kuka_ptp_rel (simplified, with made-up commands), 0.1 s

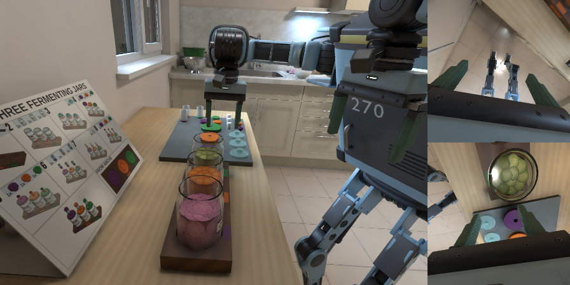R joints 113 50 -86 115 91 -94 -2, 451 -224 169, 1 0 -100, 92 -40 1, 69. L joints 132 35 -90 129 -71 89 -86, 336 107 244, 0 0 -100, 0 -100 0, 110. Torso joints 438. Base. Camera 725 355 396, -36 -84 -41, -93 37 5

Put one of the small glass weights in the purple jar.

R: PTP_REL {A1 0.02, A2 3.28, A3 -1.93, A4 3.85, A5 -0.92, A6 1.80, A7 0.53}
R: GRIP(35.5)
L: PTP_REL {A1 -0.05, A2 0.01, A3 -0.04, A4 0.03, A5 -0.04, A6 -0.03, A7 0.01}
